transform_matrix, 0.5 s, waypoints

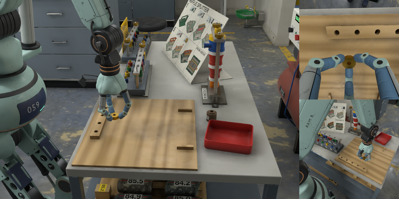R 395 -18 70, 0 0 -100, 25 97 0, 23, tips 0 -19 146, 17 10 146, -18 10 146. Base. Camera 861 -841 634, -34 81 -48, 93 37 -3
matrix: -0.967 0.254 -0.004 0.395 0.254 0.967 0.003 -0.018 0.005 0.002 -1.000 0.070; gripper: 0.023; thumb: 0.000 -0.019 0.146; index: 0.017 0.010 0.146; middle: -0.018 0.010 0.146
base: 0.000 0.000 0.000

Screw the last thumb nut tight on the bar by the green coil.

matrix: -0.993 -0.115 -0.009 0.383 -0.115 0.993 0.014 0.070 0.008 0.015 -1.000 0.116; gripper: 0.008; thumb: 0.000 -0.006 0.140; index: 0.000 0.000 0.137; middle: -0.001 -0.001 0.136
